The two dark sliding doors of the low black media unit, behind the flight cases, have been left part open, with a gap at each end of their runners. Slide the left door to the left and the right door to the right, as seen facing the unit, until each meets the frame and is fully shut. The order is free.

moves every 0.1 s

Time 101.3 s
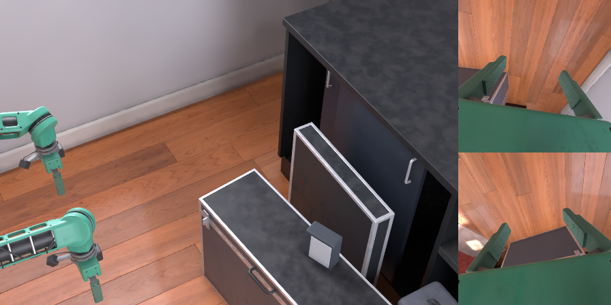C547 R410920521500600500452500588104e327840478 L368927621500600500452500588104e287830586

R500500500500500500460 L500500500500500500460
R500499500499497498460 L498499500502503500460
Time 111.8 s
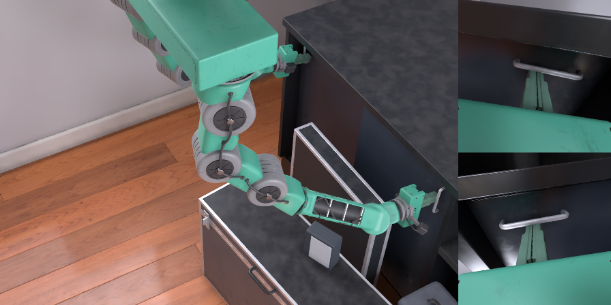C547 R657901585586516548493598480000e526836542 L578906749586521546525403498000e467844662

hold
hold
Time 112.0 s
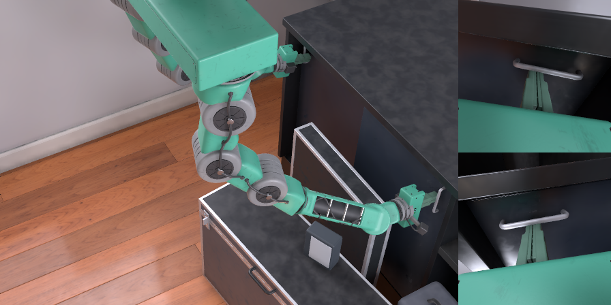C547 R657901585586516548493598480000e526836542 L578906749586521546525403498000e467844662

R494500496500501500540 L492500493500499500540
R484500496500501500540 L484500484500499500540
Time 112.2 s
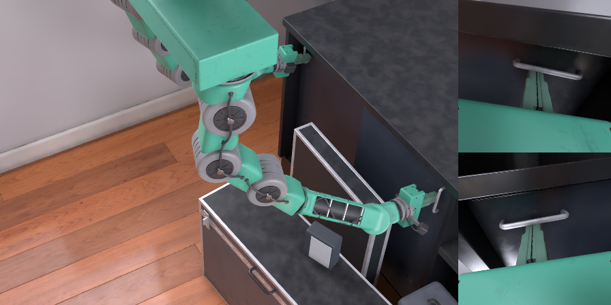C547 R657901585586516548493598480000e525837541 L578906748586521547525403498000e465844661

R471499492500501500540 L472499475500500500540
R464500489500501500540 L465497472500500500540
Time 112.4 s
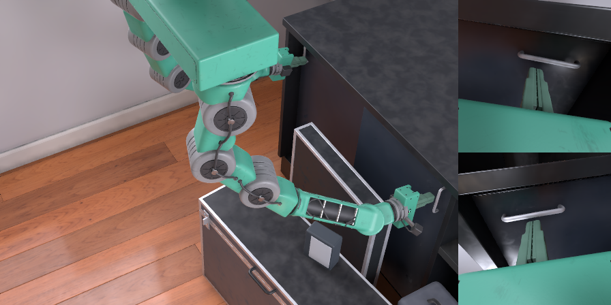C547 R651901583586516547493598480001e519837540 L573906743586521547525403498002e459847655

R465496488500500499540 L462492474500500500540
R466494487500500499540 L463490473500500499540
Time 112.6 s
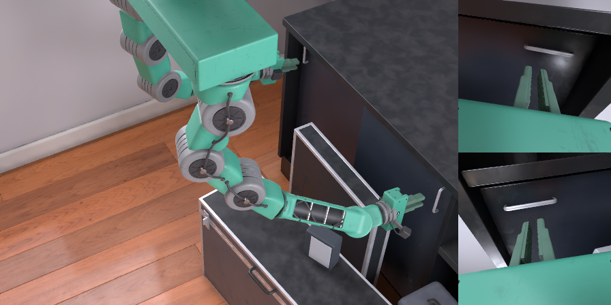C547 R643900581587516547493598480017e511837539 L564905737586522547525403498017e451849647

R465492487500500500540 L463487472501500499540
R464492487500500500540 L461486472500500500540
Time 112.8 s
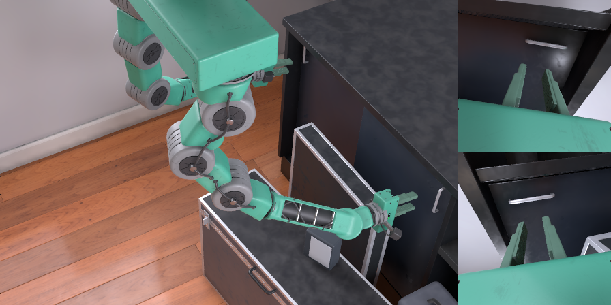C547 R636899578587516547493598480035e502836538 L557902731586521547525403498035e444849639

R466490487501500500540 L462483474500500500540
R469489488501500499540 L466481476500500499540
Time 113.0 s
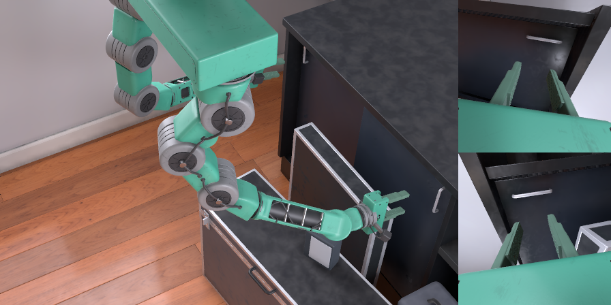C547 R628897575587517547492598480053e495835537 L548899726586522547526403498053e437847631

R475490491500499499540 L473484481501500499540
R482493493500499500540 L481488486501500499540
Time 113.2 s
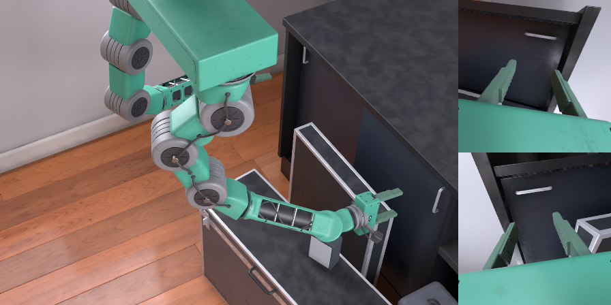C547 R622895573587516547493598480071e489833537 L542896721586521547525403498071e432845625

R491496497500500500533 L491493493500501499532
L498496498
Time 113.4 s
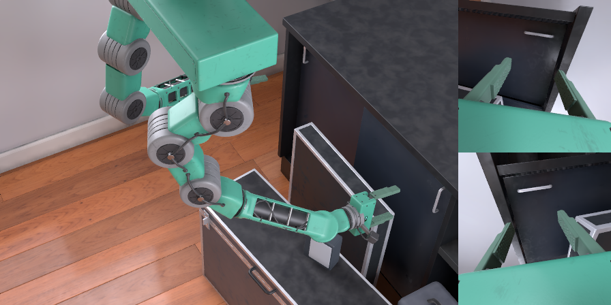C547 R620894572587517547492598480089e486832537 L539894719586521547525403498089e430844622

L500499501500500500500
hold
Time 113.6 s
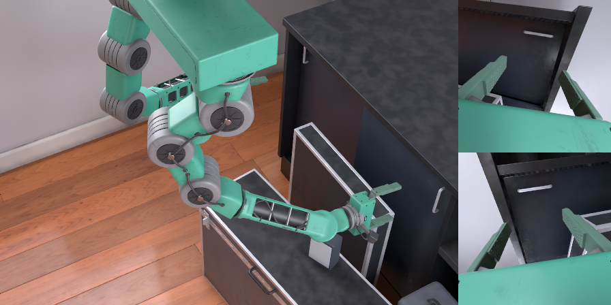C547 R620894572587516547493598480104e486832537 L539894720586521547525403498103e430844622

hold
hold
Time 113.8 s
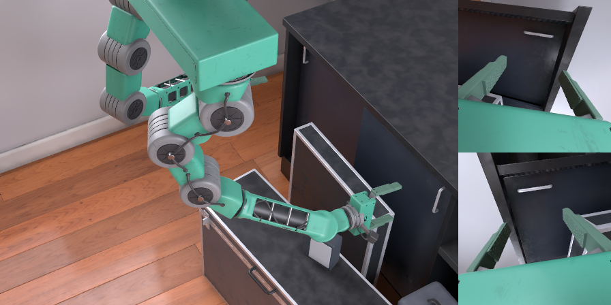C547 R620894572587516547493598480104e486832537 L539894719586521547525403498103e430844622

hold
hold
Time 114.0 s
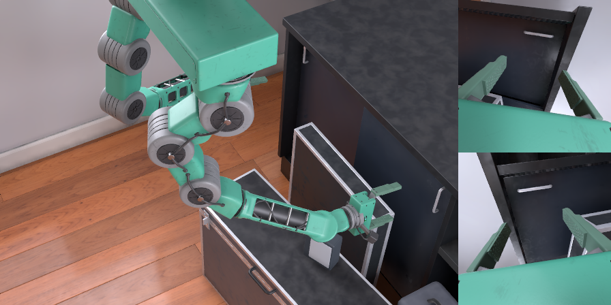C547 R620894572587516547493598480104e486832537 L539894720586521547525403498103e430844622

hold
hold
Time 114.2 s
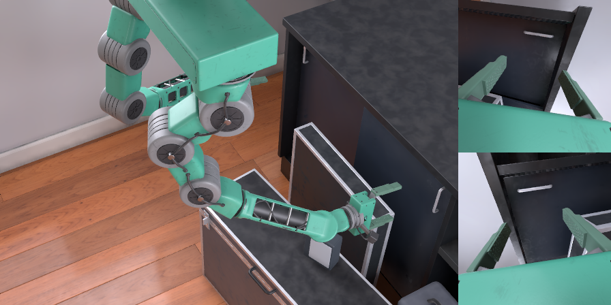C547 R620894572587516547493598480104e486832537 L539894720586521547525403498103e430844622

hold
hold
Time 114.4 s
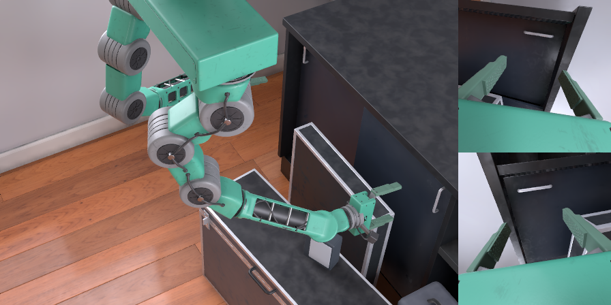C547 R620894572587516547493598480104e486832537 L539894720586521547525403498103e430844622

hold
hold
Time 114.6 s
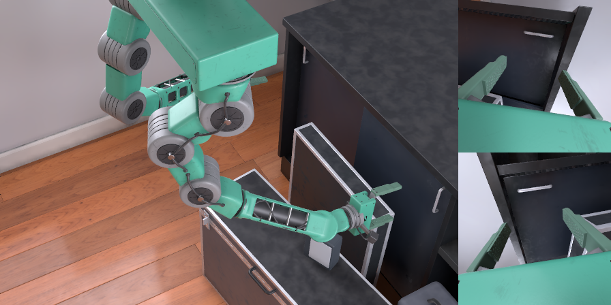C547 R620894572587516547493598480104e486832537 L539894720586521547525403498103e430844622

done
